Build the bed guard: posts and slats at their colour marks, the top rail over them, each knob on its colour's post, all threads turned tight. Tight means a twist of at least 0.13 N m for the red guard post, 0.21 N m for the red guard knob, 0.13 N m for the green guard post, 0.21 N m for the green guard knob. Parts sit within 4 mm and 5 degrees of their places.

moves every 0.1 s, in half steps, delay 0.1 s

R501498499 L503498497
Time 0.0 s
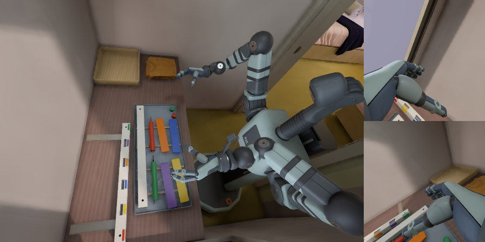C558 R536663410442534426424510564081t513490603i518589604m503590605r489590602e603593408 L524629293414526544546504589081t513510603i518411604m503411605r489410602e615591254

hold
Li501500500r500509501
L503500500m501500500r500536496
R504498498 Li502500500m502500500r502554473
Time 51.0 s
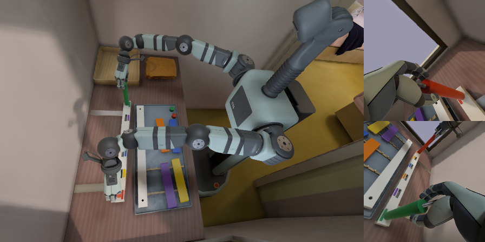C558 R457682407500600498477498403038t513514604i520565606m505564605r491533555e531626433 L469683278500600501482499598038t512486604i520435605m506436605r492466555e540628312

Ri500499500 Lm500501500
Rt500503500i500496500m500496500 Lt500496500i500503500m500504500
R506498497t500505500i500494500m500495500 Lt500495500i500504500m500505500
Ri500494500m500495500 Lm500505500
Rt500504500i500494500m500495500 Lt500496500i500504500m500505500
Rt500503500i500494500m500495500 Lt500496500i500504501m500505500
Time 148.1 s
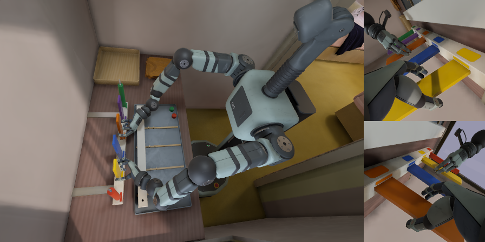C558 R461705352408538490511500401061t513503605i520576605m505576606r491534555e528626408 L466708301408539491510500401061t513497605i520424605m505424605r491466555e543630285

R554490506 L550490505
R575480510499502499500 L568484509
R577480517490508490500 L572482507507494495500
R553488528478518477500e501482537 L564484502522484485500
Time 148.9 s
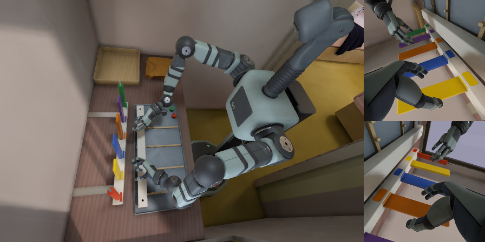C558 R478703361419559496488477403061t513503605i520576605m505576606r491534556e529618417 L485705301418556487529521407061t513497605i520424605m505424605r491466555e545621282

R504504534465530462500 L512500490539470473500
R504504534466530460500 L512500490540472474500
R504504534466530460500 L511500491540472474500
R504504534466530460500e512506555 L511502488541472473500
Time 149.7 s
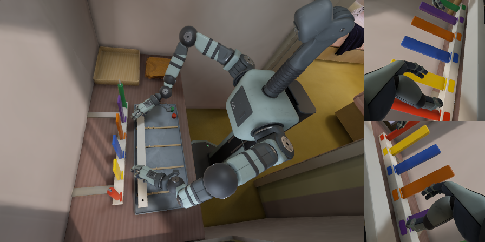C558 R480706375459590484432459439061t513503605i520576605m505576606r491534556e533618438 L490707297451587501575543449061t513497605i520424605m505424605r491466555e550613274

R503506535465530462500 L512502487540470474500
R503506535465530462500 L512504487541470473500
R503510535466530460500 L512504487541472473500
R504516534466530460500 L511504485539472473500
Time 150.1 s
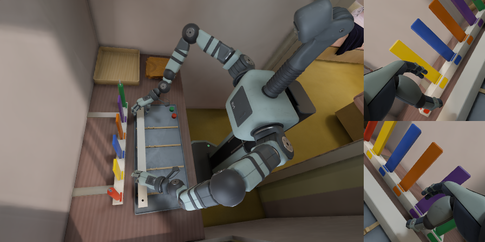C558 R481708381480592467411469466061t513503605i520576605m505576606r491534556e537619447 L493708295467592519591537479061t513497605i520424605m505424605r491466555e553611269

R504530523470526467500 L511508488539472473500
R502550507478518477500 L510514490540472474500
R500556492488510486500 L506530497533476479500
R499548486 L500550508522482485500
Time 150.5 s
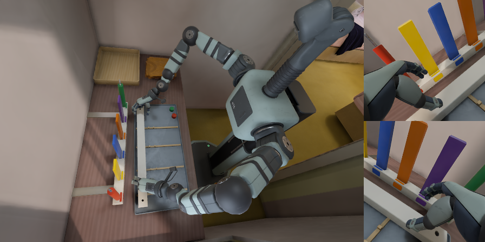C558 R482716385493587452402484486061t513503605i520576605m505576606r491534556e538625450 L495710293478589539598521506061t513497605i520424605m505424605r491466555e556611265

R500530489500502500500 L498554514512490492500
L498544514506496497500
R503500500 L499524510
L500510506
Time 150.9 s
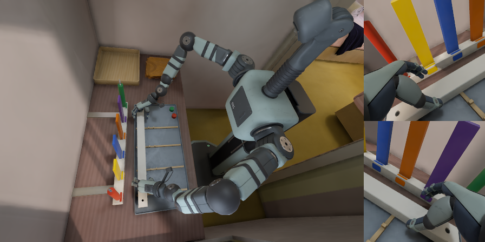C558 R481721382494587452402486487061t513503605i520576605m505576606r491534556e536630447 L494721295481587546598514514061t513497605i520424605m505424605r491466555e554620265

hold
hold
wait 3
L503496500
hold
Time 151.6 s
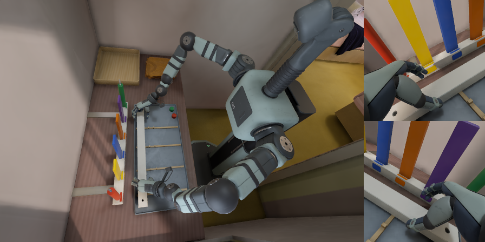C558 R481721383493587452402485487061t513503605i520576605m505576606r491534556e536630447 L494721296481587545598514514061t513497605i520424605m505424605r491466555e553622266

hold
hold
R501510496 L502510504
R501520493499500499500 L499522510
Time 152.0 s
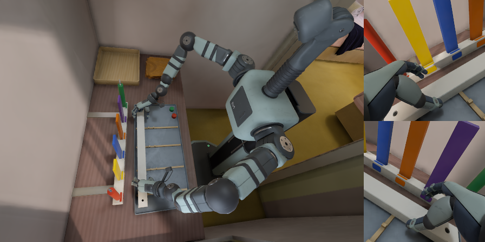C558 R481721382493587452402485487061t513503605i520576605m505576606r491534556e536630447 L494721296481587545598514514061t513497605i520424605m505424605r491466555e553621266

R500526492 L498528511
R500526492 L496526510
R501524490 L497524509
R503518491 L500520508
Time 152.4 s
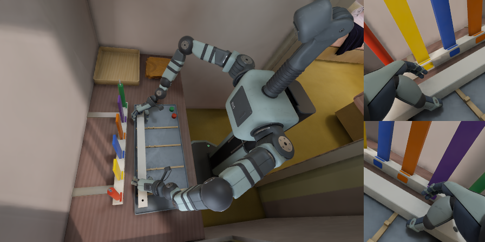C558 R481727381494587451402486487061t513503605i520576605m505576606r491534556e535634444 L493727298481587545598514514061t513497605i520424605m505424605r491466555e551626267

R503510494 L500510506
hold
L503498500
hold
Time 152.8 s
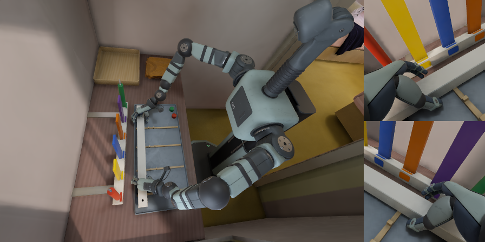C558 R481729379494587451402486487061t513503605i520576605m505576606r491534556e534636443 L492729299481587545598514514061t513497605i520424605m505424605r491466555e551629268

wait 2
Rt500503500i500497500m501497500 Lt500499500i499503500m500503500
Rt500504500i500495500m501495500 Lt500497500i499505500m500505500
R501498501t500504500 L501500501500502500500m500505500
Rt500504500i500495500m500495500 Lt500497500i500504500m500505500
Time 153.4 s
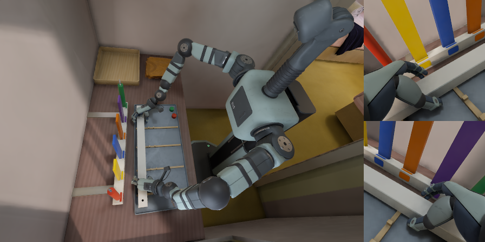C558 R481729379494587451402486487055t513505605i520573605m506572606r491534556e534636443 L493729299481587545598514514056t513496605i520428605m505428606r491466555e551629268

Rt500504500i500495500m500495500 Lt500497500i500505500m500505500
Rt500504500i500495500m500495500 Lt500497500m500505500
Rt500504500i500495500m500494500 Lt500497500i500505500m500505500
Rt500504500i500495500m500494500 Lt500497500i500505500m500506500
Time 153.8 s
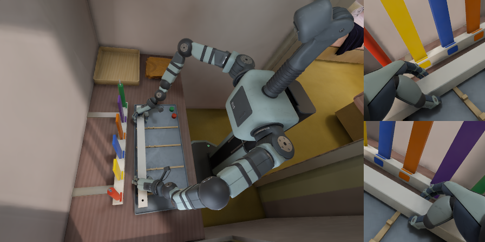C558 R481729380494587451402486487045t513510605i520567605m506567606r491534556e534636443 L493729299481587546598514513047t513493605i520433605m505433606r491466555e551629268

Rt500504500i500495500m500494500 Lt500497500i500505500m500506500
Rt500505500i500498500m500497499 L503498500t500496500i500505500m500506500
Rt501516498i499494499m499494498r500500498 Li500502500m500502499
Rt502526494i499489498m499490496 Lt501485498i500506499m500506498r500499498
Rt502528493i499488497m499488496r500500497 Lt501474495i499511498m499510496r500500497
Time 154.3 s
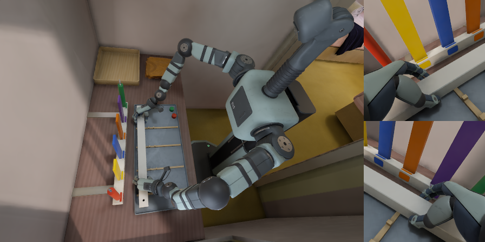C558 R481729380494587451402486487039t513512605i520564605m505563606r491534555e534636443 L493729299481587546598514513041t513491605i520437606m505438606r491466555e551629268

R501500501t502529492i499485497m500485495 Lt501472494i499512497m499512496
Rr500500498 Lt501471493i499516496m499515495r500500498
Rr500500498 Lm500516495r500500498
Rr500500498 Lr500500498
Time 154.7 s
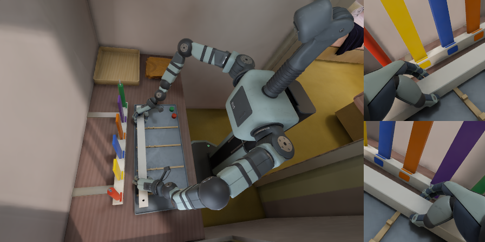C558 R481729380494587451402486487038t513513605i520564605m506563605r491534552e534636443 L493729299481587546598514513038t513489605i520438605m505439605r491466552e551629268

Lm500515495r500500498
Rr500500498
Lr500499498
hold
Rr500501498
Lt502471493r500499498
hold
R501492501 L501490501
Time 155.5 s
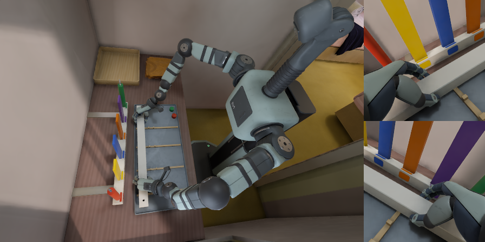C558 R481729380494587451402486487038t513513605i520564605m506563605r491535548e534636443 L493729299481587546598514513038t513489605i521438605m506439605r491465548e551629268

R500476503r500501499 L501474501
R499452504 L497452503
R499428504e509452525 L496430504
R499410507 L495410506
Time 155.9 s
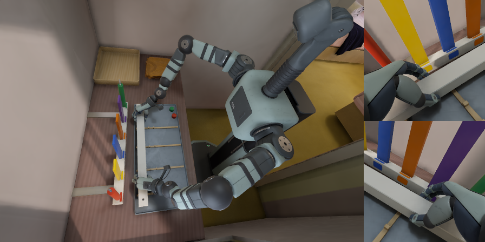C558 R480723380494587451402486487038t513513605i520564605m506563605r491536547e535633444 L492723299481587545598514513038t513489605i521438605m506439605r491464547e551625268

R497398509 L493398507e523418496
R497394509500502500500 L493394507
R497388509 L493388507500502500500
R497388509 L493388507
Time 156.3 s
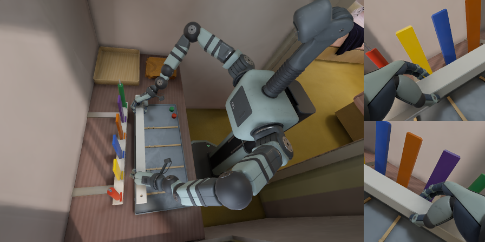C558 R479702382493587451402486488038t513513605i520564605m506563605r491536547e539619451 L490702301481587545598514513038t513489605i521439605m506439605r491464547e556608267

R496392510500502500500 L492390509
R496390510 L492390509500502500500
R496390510 L490390507
R490392507 L486392506
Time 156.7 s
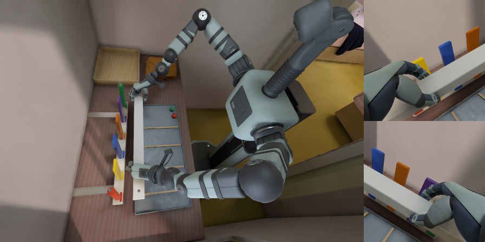C558 R478680384493587451402486489038t513513605i520564605m506563605r491536547e546605455 L488679302482587546598514512038t513489605i521439605m506439605r491464547e564590270

R478400507500502500500 L473398505500502500500
R458422502 L453422500
R432454497e475496466 L429454494
R419482493e459514456 L419484490
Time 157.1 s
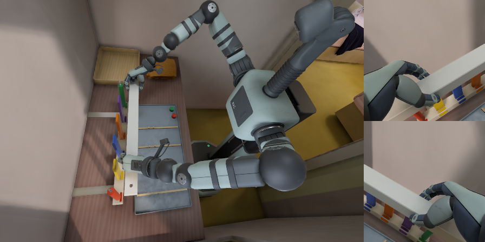C558 R472661385492587451402485490038t513513605i520564605m506563605r491536547e551595454 L481661303483587546598514511038t513489605i521439605m506439605r491464547e570580274

R418498492 L419498490
R439506492 L440506491
R467510497 L467510494
R490508499 L491508497
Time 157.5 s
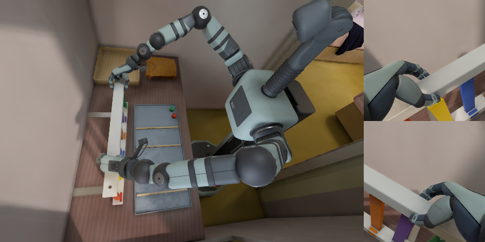C558 R456662383493587451401487490038t513513605i520564605m506563605r491536547e543598445 L465662302483587546599513511038t513489605i521439605m506439605r491464547e561587277

R501502501 L501502499
hold
hold
hold
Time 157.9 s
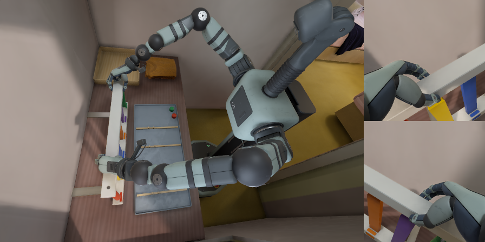C558 R455663383493587451402486490038t513513605i520564605m506563605r491536547e542600444 L464663302483587546598514511038t513489605i521439605m506439605r491464547e559589278

R501498501
L503498500500500500500
R503498503501500499500
R503500503 L503498500501500499500t503471492i497515496m499514495r500499500
